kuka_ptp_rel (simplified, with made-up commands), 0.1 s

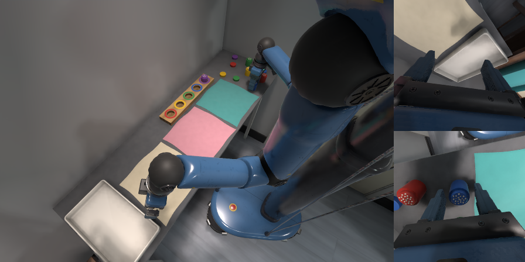R joints 28 -15 115 0 -100 -28, 314 -338 35, 0 0 -100, 0 100 0, 58. L joints 47 -12 133 4 -103 -12, 311 444 158, 27 19 -95, -56 83 0, 94. Torso joints 713. Base. Camera 107 490 748, 33 -46 -83, -82 -58 -1

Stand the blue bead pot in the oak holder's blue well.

R: PTP_REL {A1 0.00, A2 -0.02, A3 -0.05, A4 0.00, A5 0.07, A6 0.00}
R: GRIP(31.1)
